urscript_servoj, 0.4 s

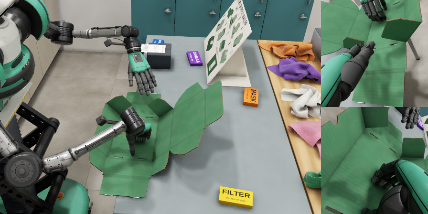R joints 43 27 -36 91 71 -83 -52, 488 -67 817, -1 0 -100, 4 100 0, 52, tips 15 14 125, 21 80 125, 4 80 125, -13 81 122, -28 83 110. L joints 16 51 -7 108 83 -75 -41, 450 252 850, -1 -8 -100, -48 87 -7, 30, tips 55 -104 74, 27 -143 97, 4 -153 102, -17 -144 97, -40 -123 86. Torso joints 234. Base. Camera 638 -1042 1719, -5 80 -60, 100 8 2
servoj([0.7512, 0.4655, -0.6337, 1.5894, 1.2399, -1.4412, -0.9015]) # right
rq_move(118) # right
set_thumb([0.015, 0.014, 0.125]) # right
set_index([0.021, 0.080, 0.125]) # right
set_middle([0.004, 0.080, 0.125]) # right
set_ring([-0.013, 0.081, 0.122]) # right
set_little([-0.028, 0.083, 0.110]) # right
servoj([0.2804, 0.8987, -0.1175, 1.8878, 1.4506, -1.3104, -0.7239]) # left
rq_move(176) # left
set_thumb([0.055, -0.104, 0.074]) # left
set_index([0.027, -0.143, 0.097]) # left
set_middle([0.004, -0.153, 0.102]) # left
set_ring([-0.017, -0.144, 0.097]) # left
set_little([-0.040, -0.123, 0.086]) # left
set_torso([0.234])
set_base([0.000, 0.000, 0.0000])

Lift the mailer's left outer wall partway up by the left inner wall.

servoj([0.7414, 0.4598, -0.6416, 1.5549, 1.2394, -1.4324, -0.9277]) # right
rq_move(106) # right
set_thumb([0.012, 0.013, 0.124]) # right
set_index([0.021, 0.081, 0.125]) # right
set_middle([0.003, 0.086, 0.127]) # right
servoj([-0.3201, 0.7617, 0.3283, 2.0386, 1.5723, -1.0953, -1.0093]) # left
set_ring([-0.018, -0.145, 0.097]) # left
set_little([-0.040, -0.123, 0.085]) # left
set_base([0.000, 0.000, 0.0003])
